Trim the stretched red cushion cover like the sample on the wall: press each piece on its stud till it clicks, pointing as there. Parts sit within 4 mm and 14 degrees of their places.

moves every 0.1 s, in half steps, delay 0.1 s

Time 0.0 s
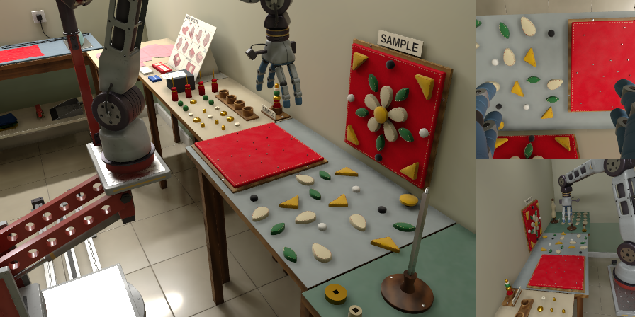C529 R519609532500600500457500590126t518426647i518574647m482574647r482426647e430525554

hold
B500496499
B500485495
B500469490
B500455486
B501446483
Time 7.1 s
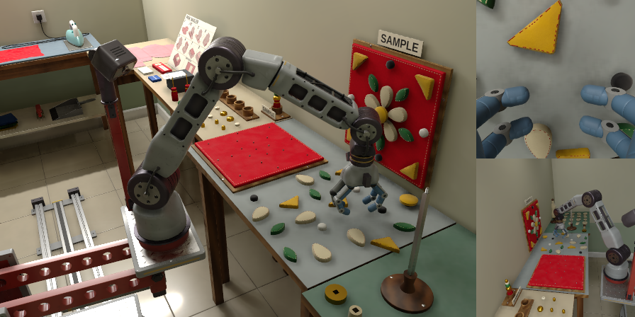C529 R568680491500600500599500514050t518467632i518533632m482533632r482467632e484579506

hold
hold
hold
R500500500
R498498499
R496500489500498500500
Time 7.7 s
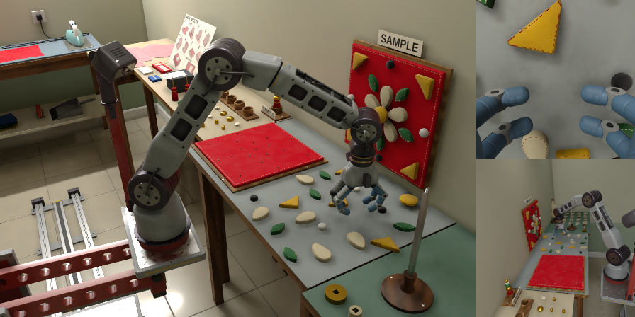C529 R568680491500600500599500514050t518467632i518533632m482533632r482467632e484580506

R490504474500494500500
R484504450500490500500
R477500431500488500500
R475500430500488500500
R480500442500490500500
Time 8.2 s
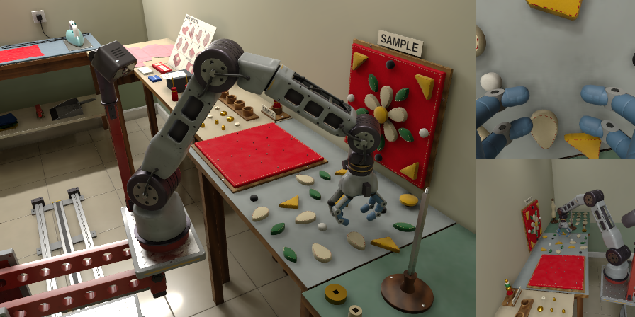C529 R564680479500600500598500521050t518467632i518533632m482533632r482467632e482579502

R488502464500494500500
R494502485
R498502496
hold
hold
hold
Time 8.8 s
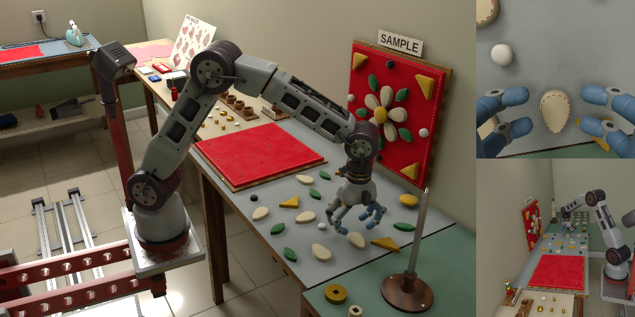C529 R562681472500600500597500525050t518467632i518533632m482533632r482467632e481579499

hold
hold
R499502502
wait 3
R500526497t500504498i500497498m500497498r500503498
R501548496t500507498i500493498m500493498r500507498
R501544496500502500500t500510499i500490499m500490499r500510499
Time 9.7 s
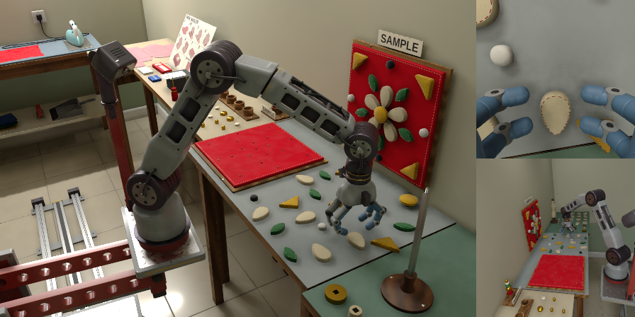C529 R562683472500600500597500525049t518468632i518532632m482532632r482468632e481580499

R501520498t500509500i500489500m500489500r500511500
R500506500i500489500m500489500
R500504500i500495500m500501500r500499500
Rt500504500i500495500
Rt500501500
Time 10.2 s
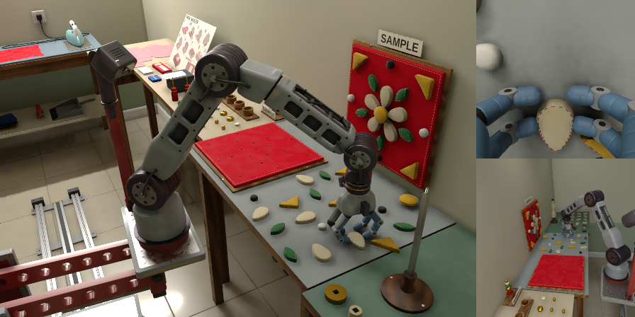C529 R562688472500600500597500524023t518479631i518518631m482525632r482473632e483581498

Rt500502500i500498500
Rt500502500
hold
Rt500498499i500499499m500499499
Rt500499498i500495498m500495498r500505498
Rt500503497i500491495m500490496r500510496
